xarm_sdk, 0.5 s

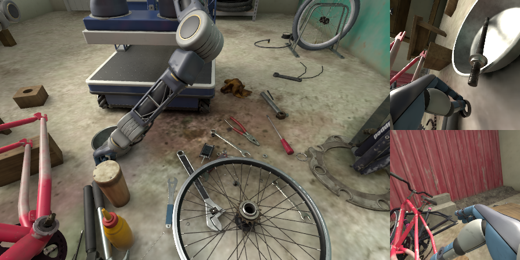R 535 -417 411, 68 61 -41, 71 -69 15, 81, tips 13 -10 103, 18 89 104, 3 90 105, -11 90 102. L 658 -83 33, 29 -10 -95, 6 99 -8, 0, tips 12 -33 104, 14 -42 105, 5 -37 57, -8 -35 50. Camera 1055 269 598, -74 -6 -67, -8 100 -1
right.set_servo_cartesian([535.3, -416.7, 411.2, 160.0, -64.3, 64.1])
right.set_gripper_position(850)
right.move_thumb(12.5, -10.3, 103.3)
right.move_index(17.8, 89.0, 104.3)
right.move_middle(3.3, 89.6, 105.3)
right.move_ring(-10.5, 89.9, 102.2)
left.set_servo_cartesian([657.8, -82.7, 33.3, -175.0, 17.3, 177.8])
left.set_gripper_position(0)
left.move_thumb(12.3, -32.6, 104.3)
left.move_index(14.1, -42.3, 105.3)
left.move_middle(5.3, -36.9, 57.0)
left.move_ring(-8.2, -34.9, 50.3)

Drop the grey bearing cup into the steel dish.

right.set_servo_cartesian([535.2, -416.9, 411.2, 160.0, -64.3, 64.1])
left.set_servo_cartesian([655.6, -85.6, 84.2, -175.0, 17.3, 177.8])
left.move_thumb(13.3, -38.0, 102.6)
left.move_index(14.2, -38.5, 104.0)
left.move_middle(5.3, -36.9, 57.5)
left.move_ring(-8.2, -35.0, 50.2)
